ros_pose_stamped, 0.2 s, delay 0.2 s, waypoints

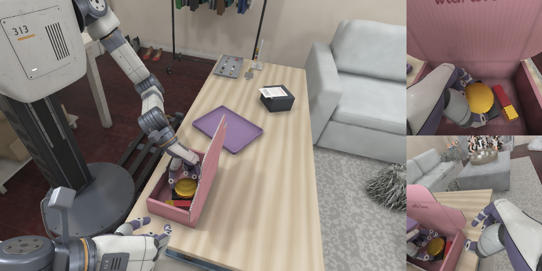R 626 -216 180, -11 78 -62, 99 14 0, 18, tips 15 24 125, 15 70 126, 6 44 74, -10 40 66, -21 39 60. L 584 -12 35, 24 -47 -85, -89 -45 0, 43, tips 15 -7 124, 15 -85 125, 6 -45 63, -10 -43 56, -22 -42 51. Base. Camera 786 -385 638, -29 68 -68, 90 44 6
right_pose: {position: {x: 0.6260, y: -0.2165, z: 0.1796}, orientation: {x: -0.590, y: -0.680, z: -0.286, w: 0.329}}
right_gripper: {position: 0.0175}
right_thumb: {thumb_x: 0.0152, thumb_y: 0.0243, thumb_z: 0.1246}
right_index: {index_x: 0.0149, index_y: 0.0698, index_z: 0.1257}
right_middle: {middle_x: 0.0059, middle_y: 0.0438, middle_z: 0.0738}
right_ring: {ring_x: -0.0101, ring_y: 0.0402, ring_z: 0.0664}
right_little: {little_x: -0.0213, little_y: 0.0391, little_z: 0.0601}
left_pose: {position: {x: 0.5843, y: -0.0124, z: 0.0346}, orientation: {x: 0.820, y: -0.502, z: 0.234, w: 0.145}}
left_gripper: {position: 0.0432}
left_thumb: {thumb_x: 0.0146, thumb_y: -0.0069, thumb_z: 0.1243}
left_index: {index_x: 0.0149, index_y: -0.0855, index_z: 0.1254}
left_middle: {middle_x: 0.0061, middle_y: -0.0448, middle_z: 0.0629}
left_ring: {ring_x: -0.0102, ring_y: -0.0428, ring_z: 0.0561}
left_little: {little_x: -0.0219, little_y: -0.0419, little_z: 0.0508}
base: {forward: 0.0000, left: 0.0000, turn_left: 0.000}

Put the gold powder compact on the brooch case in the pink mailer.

right_pose: {position: {x: 0.6253, y: -0.2159, z: 0.1799}, orientation: {x: -0.591, y: -0.680, z: -0.285, w: 0.328}}
right_gripper: {position: 0.0174}
right_thumb: {thumb_x: 0.0152, thumb_y: 0.0248, thumb_z: 0.1246}
right_index: {index_x: 0.0146, index_y: 0.0697, index_z: 0.1257}
right_middle: {middle_x: 0.0059, middle_y: 0.0439, middle_z: 0.0739}
right_ring: {ring_x: -0.0102, ring_y: 0.0402, ring_z: 0.0662}
right_little: {little_x: -0.0213, little_y: 0.0387, little_z: 0.0604}
left_pose: {position: {x: 0.5838, y: -0.0127, z: 0.0350}, orientation: {x: 0.820, y: -0.502, z: 0.234, w: 0.144}}
left_gripper: {position: 0.0525}
left_thumb: {thumb_x: 0.0145, thumb_y: -0.0016, thumb_z: 0.1244}
left_index: {index_x: 0.0148, index_y: -0.0929, index_z: 0.1255}
left_middle: {middle_x: 0.0061, middle_y: -0.0428, middle_z: 0.0699}
left_ring: {ring_x: -0.0102, ring_y: -0.0408, ring_z: 0.0601}
left_little: {little_x: -0.0219, little_y: -0.0408, little_z: 0.0537}
base: {forward: 0.0001, left: -0.0003, turn_left: 0.000}
